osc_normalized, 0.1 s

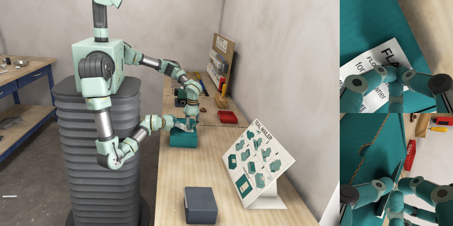R 403 99 114, 59 72 -35, 54 -4 84, 7, tips 0 -13 147, 10 5 146, -9 5 147. L 487 98 90, 1 0 -100, 100 -2 1, 0, tips 0 7 146, 6 -3 147, -5 -4 147. Base. Camera 294 -1084 721, 5 91 -42, 100 -3 6

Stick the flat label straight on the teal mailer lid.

[0.000, 0.000, 0.000, 0.000, 0.000, 0.000, 0.78, 0.000, -0.008, 0.001, 0.000, 0.000, 0.000, 0.000, 0.000, 0.000, 0.000, 0.000, 0.000, 0.000, 0.000, 0.000, 0.96, 0.000, 0.000, 0.000, 0.000, 0.000, 0.000, 0.000, 0.000, 0.000, 0.000, 0.000, 0.000]
